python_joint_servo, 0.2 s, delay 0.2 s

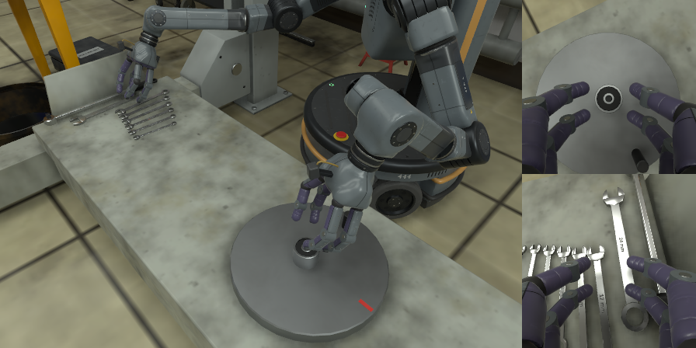R joints 56 -7 -21 42 33 -66 67, 902 13 42, 38 46 -80, 65 -75 -12, 49, tips 22 -34 176, 22 34 176, -22 33 175, -22 -34 176. L joints -28 23 63 131 51 -102 80, 317 671 130, 40 11 -91, 27 -96 0, 54, tips 22 37 176, 22 -37 176, -22 -37 176, -22 37 176. Torso joints 84. Camera 397 1176 726, 3 -74 -67, -100 -4 0
right.servo_j([0.980, -0.119, -0.361, 0.734, 0.585, -1.154, 1.172])
right.gripper.move(0.049)
right.move_thumb(0.022, -0.034, 0.176)
right.move_index(0.022, 0.034, 0.176)
right.move_middle(-0.022, 0.033, 0.175)
right.move_ring(-0.022, -0.034, 0.176)
left.servo_j([-0.492, 0.398, 1.096, 2.282, 0.889, -1.786, 1.400])
left.gripper.move(0.054)
left.move_thumb(0.022, 0.037, 0.176)
left.move_index(0.022, -0.037, 0.176)
left.move_middle(-0.022, -0.037, 0.176)
left.move_ring(-0.022, 0.037, 0.176)
torso.move(0.084)

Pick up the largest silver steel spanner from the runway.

right.servo_j([0.983, -0.121, -0.362, 0.707, 0.592, -1.139, 1.161])
right.move_middle(-0.022, 0.034, 0.176)
left.servo_j([-0.541, 0.442, 1.135, 2.297, 0.959, -1.789, 1.444])
left.gripper.move(0.055)
left.move_index(0.022, -0.037, 0.175)
left.move_middle(-0.022, -0.038, 0.176)
